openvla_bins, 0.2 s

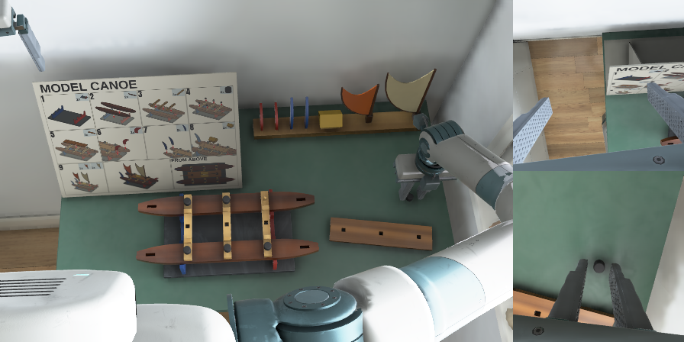R 357 51 1439, 0 42 91, 100 -5 3, 30. L -481 -196 1189, 0 42 91, 99 -13 6, 128. Base. Camera 1362, 0 -41 -91

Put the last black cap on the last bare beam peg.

128 131 135 128 128 128 60 128 128 128 128 128 128 255 128 128 128
